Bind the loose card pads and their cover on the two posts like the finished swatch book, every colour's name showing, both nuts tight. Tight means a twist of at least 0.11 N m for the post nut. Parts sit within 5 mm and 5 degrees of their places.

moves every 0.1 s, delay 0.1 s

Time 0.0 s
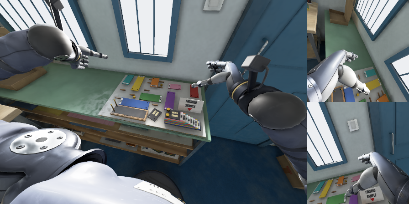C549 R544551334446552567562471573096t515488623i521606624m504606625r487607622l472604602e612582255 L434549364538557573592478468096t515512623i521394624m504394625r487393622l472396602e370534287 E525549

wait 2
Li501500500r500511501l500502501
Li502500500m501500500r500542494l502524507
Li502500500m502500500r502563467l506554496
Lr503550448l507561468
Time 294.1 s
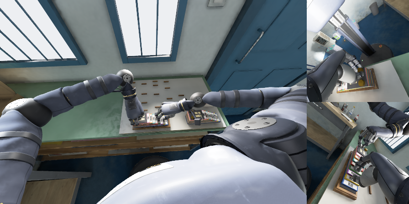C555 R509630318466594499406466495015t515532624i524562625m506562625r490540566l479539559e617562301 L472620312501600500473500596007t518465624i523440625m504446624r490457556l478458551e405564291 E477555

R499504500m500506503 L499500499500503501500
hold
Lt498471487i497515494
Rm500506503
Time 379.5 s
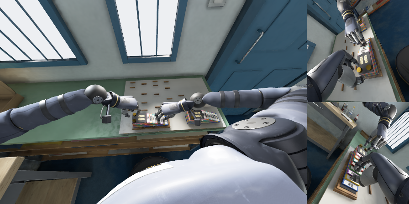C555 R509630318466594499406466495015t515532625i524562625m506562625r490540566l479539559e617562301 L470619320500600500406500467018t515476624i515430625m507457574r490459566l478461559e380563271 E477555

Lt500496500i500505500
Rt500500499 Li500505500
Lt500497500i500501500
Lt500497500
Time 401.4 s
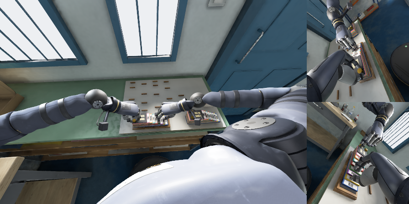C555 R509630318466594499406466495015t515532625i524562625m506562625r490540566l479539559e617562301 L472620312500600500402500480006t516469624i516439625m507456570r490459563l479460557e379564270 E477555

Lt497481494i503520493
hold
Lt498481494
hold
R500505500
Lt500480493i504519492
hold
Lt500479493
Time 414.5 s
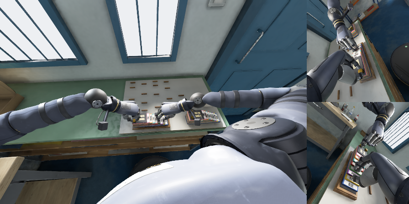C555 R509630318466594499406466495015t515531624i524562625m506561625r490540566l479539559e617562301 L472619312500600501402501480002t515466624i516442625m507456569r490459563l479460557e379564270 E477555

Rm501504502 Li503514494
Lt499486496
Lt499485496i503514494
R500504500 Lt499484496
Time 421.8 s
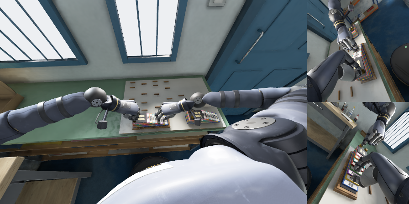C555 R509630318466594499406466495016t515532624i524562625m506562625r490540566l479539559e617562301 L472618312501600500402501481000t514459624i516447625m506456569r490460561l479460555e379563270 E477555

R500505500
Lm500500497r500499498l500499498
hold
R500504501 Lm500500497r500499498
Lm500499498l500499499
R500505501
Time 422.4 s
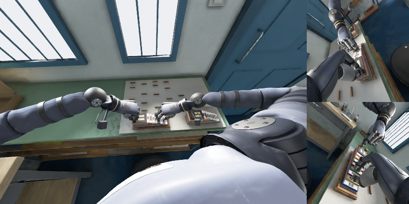C555 R509630318466594499406466495016t515532624i524562625m506562625r490540566l479539559e617562301 L472618312501600500402501480000t514459624i516447625m506456564r490459557l478459552e379563270 E477555

L500500500r499499499l500499499
hold
Lt506465480i507533479r500499499
Lt504472487i505526486m500500498r500499499l500500499
Lt503480491i503519491m500499498
Lt503481492m500500499
Lt503477489i503523488
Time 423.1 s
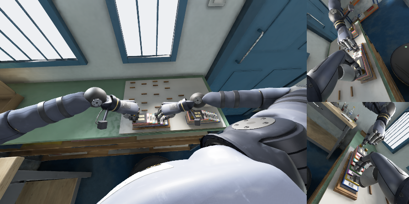C555 R509630318466594499406466495015t515532624i524562625m506562625r490540566l479539559e617562301 L472618312501600500402501480000t515459624i517447625m506455562r490457555l478458550e379563270 E477555

R501504501m500503503 L500501499t503472486i503527485m500500501l501500501
Lt504469483i504530482
Lt505466481i506532480
Lt505470485i505528484
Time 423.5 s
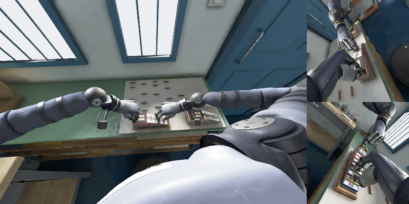C555 R509630318466594499406466495015t515532624i524562625m506562626r490540566l479539559e617562301 L472618312500600500402500480000t514460624i517447625m506454562r490457555l478458551e379563271 E477555

Lt504478491i504521490m500500499l500500499
Lt503481492i503518492
L499500501500501500500m500501500
L499500501500503500500l500500501
Rm501503502 L500501500500504500500t503477489i503523488m500500501
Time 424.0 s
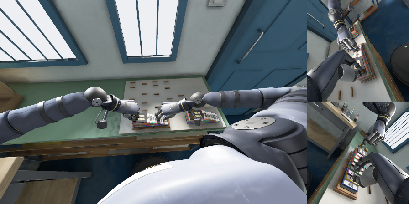C555 R509630318466594499406466495015t515532624i524562625m506562626r490540566l479539559e617562301 L472618313501600500402501481000t515460624i518447626m506455562r490457555l478458550e379563270 E477555

L500501499500504500500t503473487i503527485
R500505500 L500501499500504500500t504469484i505530482
L500501501500504500500t505468484i506531482
L500501501499504500500t505468483
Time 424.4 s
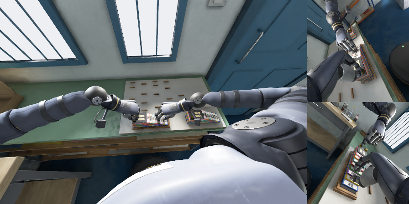C555 R509630318466594499406466495015t515532624i524562625m507562625r490540566l479539559e617562301 L472618312501600500401501487000t514460624i517447625m506455562r490457555l478458551e380564271 E477555

R501504500 L500501501500504500500t505465481i507533479l501500500
Rm500504501 L500501501500504500500t506462478i508536476
L500501501500504500500t506461477i508537475
R500504500 L500501500500504500500
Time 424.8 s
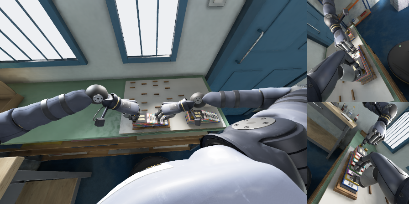C555 R509630318466594499406466495016t515532624i524562625m507562625r490540566l479539559e617562301 L472618312500600500400500493000t515460624i517447625m506455563r490457555l478458551e381564272 E477555

R500504500m500502502 L499501500500504500500
L499501500500504500500
R500505500 L500501500500504500500
L500501500500504500500
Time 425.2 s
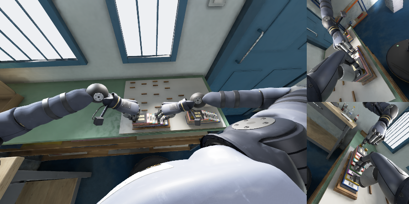C555 R509630318466594499406466495016t515532624i524562625m506562625r490540566l479539559e617562301 L472618312500600500400500499000t516460624i517447625m506455563r490457555l478458551e381564272 E477555

Rm499502502 L500501500500504500500
L500501500500504500500
L500501500500504500500
Rm500503502 L500501500499504500500
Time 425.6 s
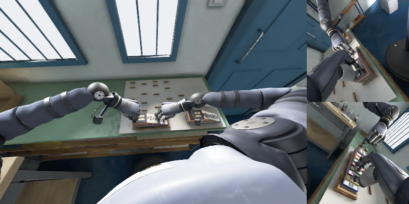C555 R509630318466594499406466495015t515532624i524562625m506562625r490540566l479539559e617562301 L472618312500600501400500505000t517460624i516447625m506455563r490457555l478458551e382564273 E477555

L499501500499504499500
L499501500500504499500
R500504501 L500501500500504500500
L500501500500504500500
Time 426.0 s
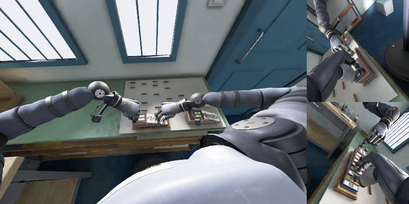C555 R509630318466594499406466495015t515532624i524562625m506562625r490540566l479539559e617562301 L472618312501600500401501510000t517459624i516447625m506455563r490457555l478458551e383565274 E477555

Rm501503502 L500501500500504500500
L500501500500503500500
L500501500500502500500
L500501500499502500500
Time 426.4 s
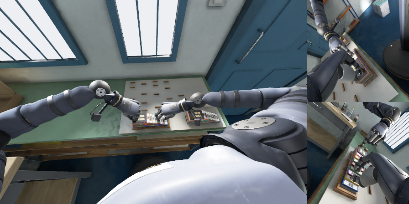C555 R509630318466594499406466495015t515532624i524562625m507562625r490540566l479539559e617562301 L472618312500600500401500515000t517459624i516447625m506455563r490457555l478458551e383565274 E477555

L500501500499502500500
L500501500500502500500
Rm500504503
L499501500500502500500
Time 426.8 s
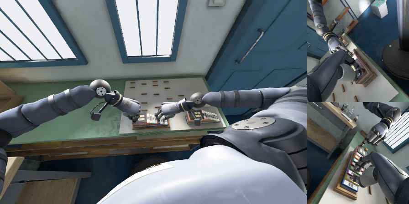C555 R509630318466594499406466495015t515532624i524562625m507562625r490540566l479539559e617562301 L472618312500600500401500517000t517459624i516447625m506455563r490457555l478458551e384565275 E477555

hold
hold
L499501500500501500500
hold
hold
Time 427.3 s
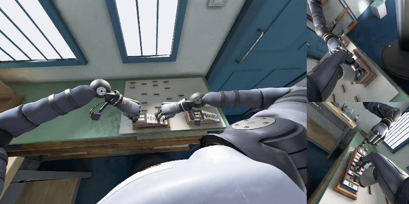C555 R509630318466594499406466495015t515532624i524562625m506562625r490540566l479539559e617562301 L472618312500600500402500519000t517459624i516447625m506455563r490457555l478458551e384565275 E477555

Lt503463479i508535477r500500501
Lt501478489i505521488m500500502r500500503l500501501
Lt498503498i500497498m500501505r500504505l501502505
Lt498518501i499483500m500502510r500501506l501503506
L500500500t497521501i498481501r500501504l501502507
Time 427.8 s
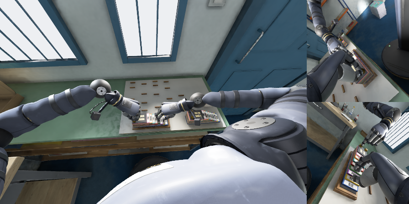C555 R509630318466594499406466495015t515532624i524562625m506562625r490540566l479539559e617562301 L472618312500600500402500519000t517460623i516445624m506455566r490459559l478460554e384566275 E477555

Rm500505502 Lt498519501r500500502
Lt499506500i499495500m500500502r500500502l500500502
Lt500499500m500500502r500500502l500500501
Li500501500r500500502
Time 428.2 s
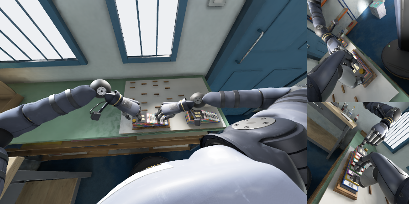C555 R509630318466594499406466495016t515532624i524562625m506562625r490540566l479539559e617562301 L472618312500600500402500519022t514480624i515428625m506457573r490459563l479461559e384566275 E477555

Lr500500502
R500505501
Lr500501501
hold
hold
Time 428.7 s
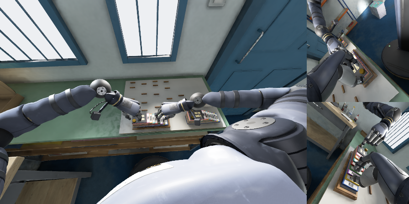C555 R509630318466594499406466495015t515532624i524562625m506562625r490540566l479539559e617562301 L472618312500600500402500519020t515477625i515428626m506457574r490460566l478461560e384566275 E477555

hold
Rm500504503
hold
hold
R501504501
Rm500505503
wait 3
L499500500500493500500
L499500500500486500500
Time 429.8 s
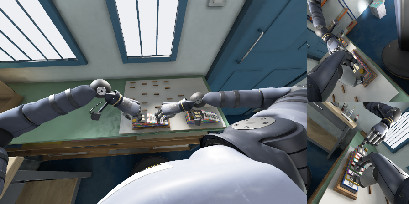C555 R509630318466594499406466495016t515532624i524562625m506562626r490540566l479539559e617562301 L472618312500600500402500518020t515477625i515428626m506457574r490460566l478461560e384566275 E477555

L500500500500484500500
Rm500504502 L500500501500484499500
L500501501500484499500
L500501500500484500500
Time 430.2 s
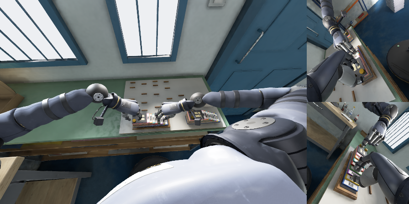C555 R509630318466594499406466495016t515532624i524562625m506562626r490540566l479539559e617562301 L472618312500600500400500497020t515477625i515428626m506457574r490460566l478461560e381565272 E477555

L500500500500483500500e494493495
L499500501500483500500
L499500501500484500500
Rm500503502 L500500501500484500500
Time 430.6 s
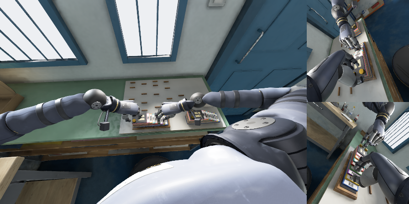C555 R509630318466594499406466495016t515532624i524562625m506563625r490540566l479539559e617562301 L472618312500600500405500470020t515477625i515428626m506457574r490460566l478461560e379563270 E477555

L500500500500484500500
L499500500500485500500
L499500501500490500500
hold
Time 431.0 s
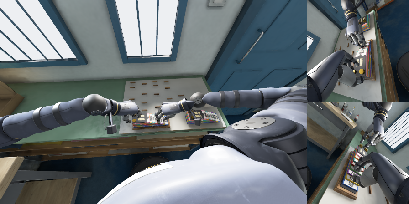C555 R509630318466594499406466495016t515532624i524562625m506562625r490540566l479539559e617562301 L472618312500600500414500449020t515477625i515428626m506457574r490460566l478461560e378564268 E477555

hold
hold
Lt500495500i500506500
hold
Lt500495500i500506500
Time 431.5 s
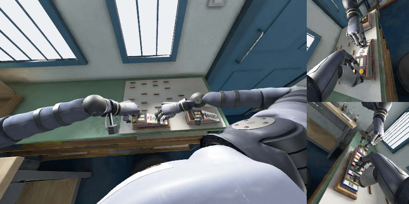C555 R509630318466594499406466495016t515532624i524562625m506562625r490540566l479539559e617562301 L472618312500600500415500448016t515475625i515431626m506457574r490460566l478461560e378564268 E477555

Rm500503502 Lt500495500i500506500
Lt500495500i500506500
Lt500495500i501506500
Rm501502502 Lt500495500i501506500
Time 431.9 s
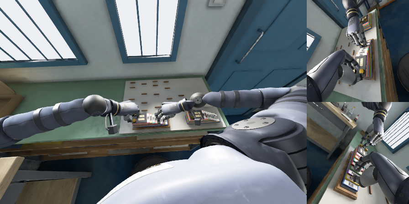C555 R509630318466594499406466495016t515532624i524562625m506562625r490540566l479539559e617562301 L472618312500600500415500448006t515469625i515438626m506457574r490460566l478461560e378564268 E477555

Lt500495500i501506500
R500504500 Lt500495500i500506500
Lt500495500i501506500
R500505500 Lt500495500i501505499
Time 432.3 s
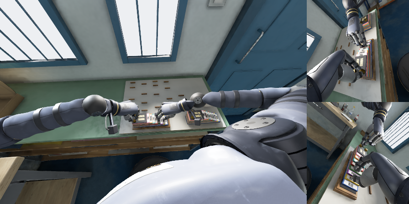C555 R509630318466594499406466495015t515532624i524562625m507562625r490540566l479539559e617562301 L472618312500600500415500448000t515463625i516445626m506457574r490460566l478461560e378564268 E477555

Lt500494500
Rm500503501 Lt502484494i503516494m500500498r500500499l500499499
Lt501491497i501506498m500500497r500499498l501499498
Rm499503502 Lt506457474i506540471
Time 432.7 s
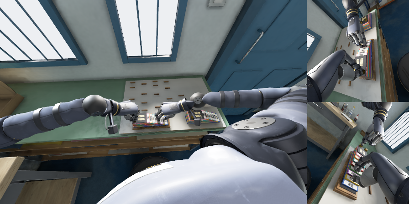C555 R509630318466594499406466495015t515532624i524562625m507562625r490540566l479539559e617562301 L472618312500600500415500448000t515460625i520451625m506457574r490460566l478461559e378564268 E477555

Lt506457475i503537473m500500497r500500497l501500497
Li507537473m500500497r500500497
Lt507510504i497482508m500500497r500500497l500500498
Lt507505504i497483510m500501498r500499498
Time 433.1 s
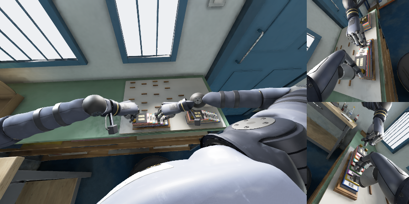C555 R509630318466594499406466495015t515532624i524562625m506562625r490540566l479539559e617562301 L472618312500600500415500448000t509443617i522476612m506455570r490460562l479460556e378564268 E477555

Lm500502499r500499500
Rm500504502 Lt508510505i497482508m500501500r500500501l500500501
Rm501504502 Lt507511505m500501502r500500503l500500502
Lm500501502r500501503l500500503
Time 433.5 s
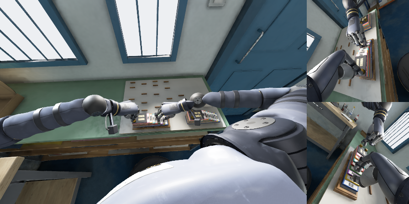C555 R509630318466594499406466495015t515532624i524562625m506562625r490540566l479539559e617562301 L472618312500600500415500448000t508450621i519461621m506456570r490459562l479460556e378564268 E477555

Li498489504m500501503r500500503
Ll500500502
Rm500504503 Lr500500502
Lm500500501
hold
hold
hold
Lm500500501
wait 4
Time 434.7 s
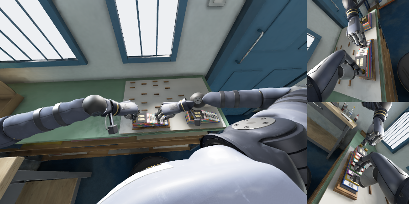C555 R509630318466594499406466495015t515532624i524562625m506562625r490540566l479539559e617562301 L472618312500600500415500448000t507452622i518459622m506457574r490460566l478460559e378564268 E477555

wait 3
L500501500499501500500
L500501500499502500500
Rm500505503 L500500501500503500500
L499500501500504500500
L499500501500504500500
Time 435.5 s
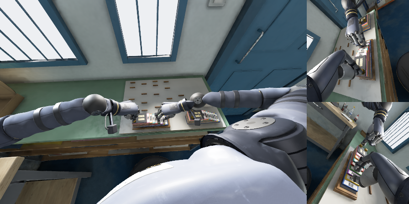C555 R509630318466594499406466495015t515532624i524562625m506562625r490540566l479539559e617562301 L472618312500600500413500450000t507452622i518459622m506457574r490460566l478460559e378564268 E477555

L500501500500504500500
L500501500500504500500
L500500501500504500500
L499500501500504500500
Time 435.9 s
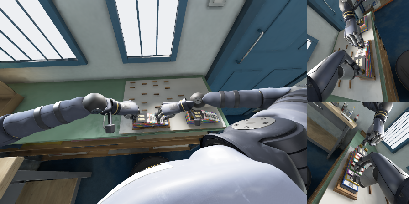C555 R509630318466594499406466495015t515532624i524562625m506562625r490540566l479539559e617562301 L472618312500600500410500456000t507452622i518458622m506457574r490460566l478460559e378564269 E477555

L499500501500504500500
L499500501500504500500
L500500500500504500500
Rm501505503 L500501500500504500500
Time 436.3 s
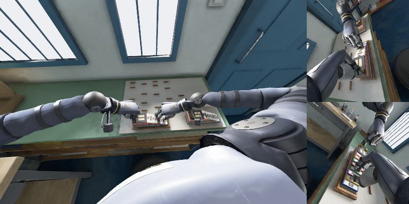C555 R509630318466594499406466495015t515532624i524562625m506562625r490540566l479539559e617562301 L472618312500600500408500461000t507452622i518458622m506457574r490460566l478460559e378563269 E477555

L500501501500503499500
L500500501500503499500
L499500501500504500500
L499500501500504500500
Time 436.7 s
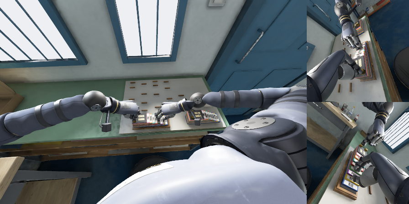C555 R509630318466594499406466495015t515532624i524562625m507562625r490540566l479539559e617562301 L472618312501600500406501466000t507452622i518458622m506457574r490460566l478460559e378563269 E477555

R501504500 L500500500499504500500
L500501500499504500500
Rm500505502 L500500501500504500500
L499500501500504500500
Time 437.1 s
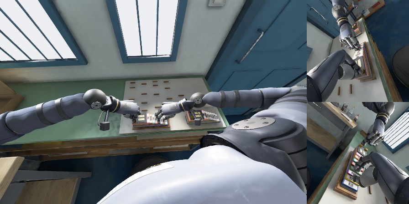C555 R509630318466594499406466495016t515532624i524562625m507562626r490540566l479539559e617562301 L472618312501600500404500472000t507452622i518458622m506457574r490460566l478460559e379563270 E477555

L499501500500504500500
L500501500500504500500
Rm500504502 L500500500500504500500
L500500500500503500500t508505502
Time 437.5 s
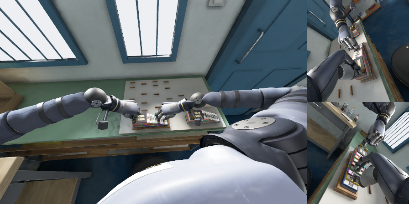C555 R509630318466594499406466495016t515532624i524562625m506563625r490540566l479539559e617562301 L472618312500600500402500478000t507452622i518458622m506457574r490460566l478460559e379563270 E477555

L500501500500503500500
L500501501500504500500
L499500501500503500500
Rm500503502
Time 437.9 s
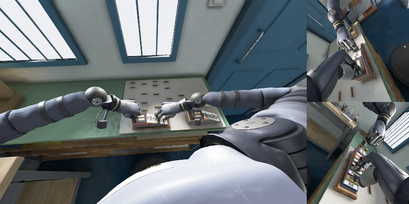C555 R509630318466594499406466495016t515532624i524562625m506563625r490540566l479539559e617562301 L472618312500600500401500483000t507452622i518458622m506457574r490460566l478460559e380564271 E477555

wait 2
Lt508507503i498489504
Rm500503502 Lt507514503i497482504
Lt507522503i497474504
Lt507523502i497474502
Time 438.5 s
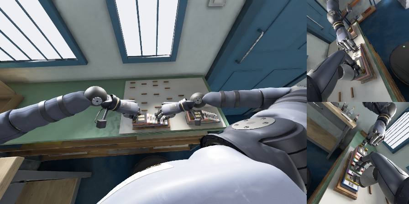C555 R509630318466594499406466495016t515532624i524562625m506563625r490540566l479539559e617562301 L472618312500600500401500484000t508456622i518454624m506457574r490460566l478460559e380564271 E477555

Li498475501
Rm500503502 Li499490499
Lt501503500
Rm500502502 Li500501500
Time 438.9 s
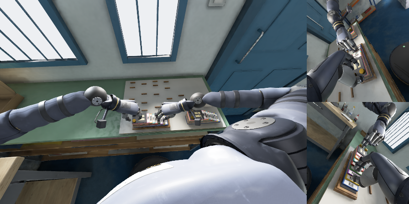C555 R509630318466594499406466495016t515532624i524562625m506562625r490540566l479539559e617562301 L472618312500600500401500484019t514476624i515428625m506457574r490460566l478460559e380564271 E477555

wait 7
Rm501502502
hold
hold
R500505500
hold
R501504500
Rm500503501
hold
hold
R500504500 L500500500500494500500
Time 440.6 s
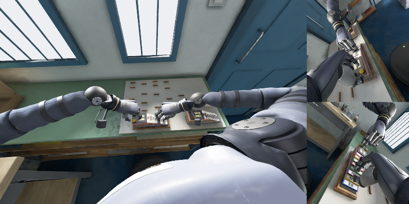C555 R509630318466594499406466495016t515532624i524562625m507562625r490540566l479539559e617562301 L472618312500600500401500484020t515478624i515429626m506457574r490460566l478460559e380564271 E477555

L500500500500487500500
Rm499502502 L500500500500484500500
L500500501500483500500
L499500501500483500500
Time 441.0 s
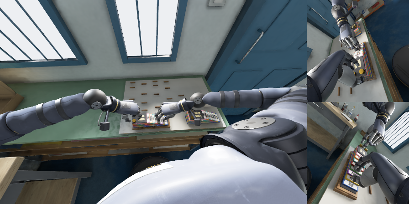C555 R509630318466594499406466495016t515532624i524562625m506562625r490540566l479539559e617562301 L472618312500600500405500469020t515478624i515429626m506457574r490460566l478460559e379563269 E477555

L499500501500484500500
L500500500500484500500
Rm501503502 L500501500500483500500
L499501500500483500500
